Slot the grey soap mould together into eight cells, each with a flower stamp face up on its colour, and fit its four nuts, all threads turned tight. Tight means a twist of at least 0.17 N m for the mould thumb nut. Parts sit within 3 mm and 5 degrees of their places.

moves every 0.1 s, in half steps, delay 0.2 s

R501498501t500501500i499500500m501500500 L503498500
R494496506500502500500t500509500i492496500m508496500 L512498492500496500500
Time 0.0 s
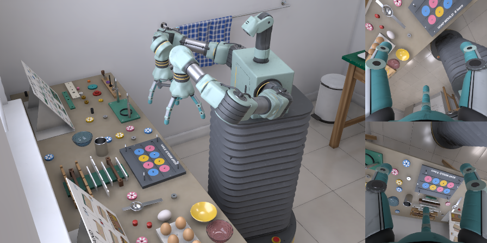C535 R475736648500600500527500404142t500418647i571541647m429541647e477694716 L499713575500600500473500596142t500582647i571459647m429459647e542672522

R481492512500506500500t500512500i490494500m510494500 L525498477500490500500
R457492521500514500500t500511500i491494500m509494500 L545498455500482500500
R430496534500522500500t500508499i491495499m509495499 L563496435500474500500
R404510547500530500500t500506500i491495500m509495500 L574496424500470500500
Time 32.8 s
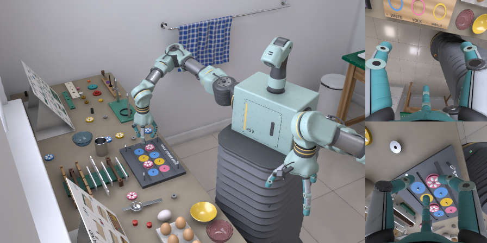C535 R452782631500600500585500447056t500464647i531519647m469518646e491702685 L585712468500600500407500537142t500582647i571459647m429459647e650678457

R525508631
R531524620m499500500
R523542588
R514552558e521516510
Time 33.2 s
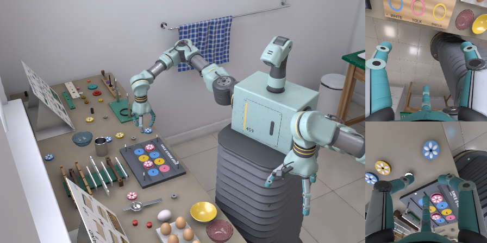C535 R450781652500600500585500447057t500463647i531519647m469518646e503699692 L585712468500600500407500537142t500582647i571459647m429459647e650678456

R505550528
R503540511
R501520501
R503508500
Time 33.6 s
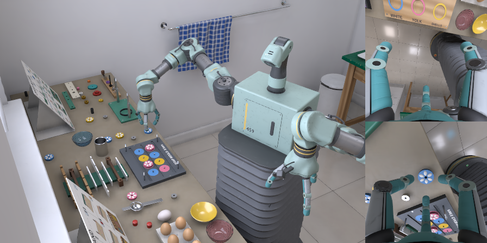C535 R453790665500600500585500447057t500463647i532519647m468518646e508701695 L585713468500600500407500537142t500582647i571459647m429459647e650678457

hold
hold
hold
hold
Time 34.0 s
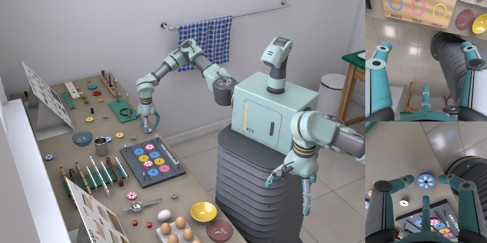C535 R453793665500600500585500447057t500463647i532519647m468518646e508702695 L585712468500600500407500537142t500582647i571459647m429459647e650678457

hold
R501510501t500505500i496497500m504498500
R503520503
R503524503t500505500i496497500
R503516503t500505500i496497500m504498500
R501508501t500505500i496498500m504498500
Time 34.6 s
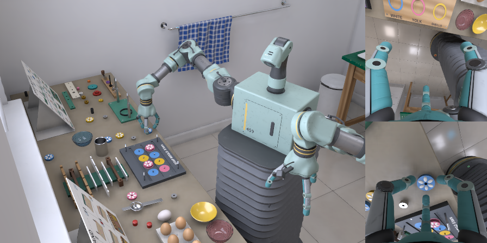C535 R453796665500600500585500447050t500468647i529516647m471517646e507702694 L585712468500600500407500537142t500582647i571459647m429459647e650678457

Rt500505500i495498500
Rt500505500i495498500m504498500
Rt500505500i496498500m504498500
Rt500501500i499500500m501500500
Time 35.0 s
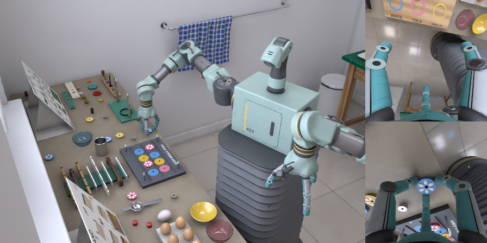C535 R453797665500600500585500447040t500473647i525514647m475515646e506703694 L585712468500600500407500537142t500582647i571459647m429459647e650678457

Rt500503499i495497498m503498499
Rt500506497i491495496m507495497
Rt500509496i488493495m511493495
hold
hold
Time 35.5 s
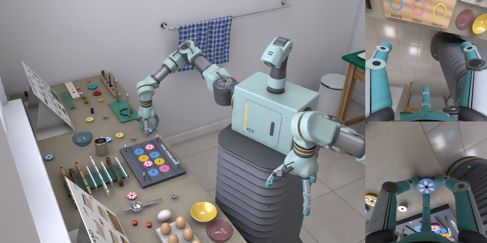C535 R453798665500600500585500447038t500475647i523514646m476514646e506703694 L585712468500600500407500537142t500582647i571459647m429459647e650678457

R503494500m510494496
R503488500
R501470499
R502450493500496500500
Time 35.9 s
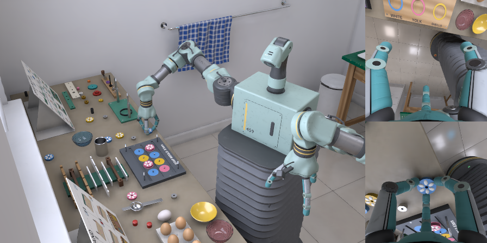C535 R453797665500600500585500447036t500476646i523513646m476514646e506703694 L585712468500600500407500537142t500582647i571459647m429459647e650678457

R498434474500486500500
R494430450500472500500e493480496
R490442413500454500500
R485458385500438500500
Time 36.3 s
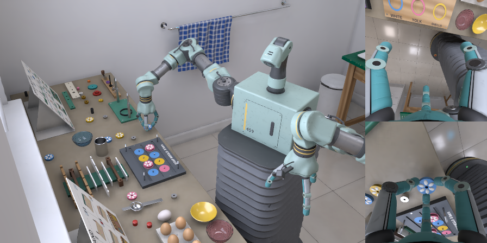C535 R452789663500600500587500451036t500476646i523513646m476514646e507700694 L585712468500600500407500537142t500582647i571459647m429459647e650678457

R482478362500426500500
R481490355499424499500
R484498364499428499500
R485502379500436500500
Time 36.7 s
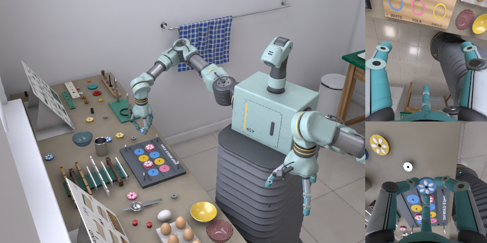C535 R449782642500600501599500487036t500476646i523513646m476514646e498698690 L585712468500600500407500537142t500582647i571459647m429459647e650678457

R490512408499450501500
R493522432499462501500
R497528462
R499528484500490500500
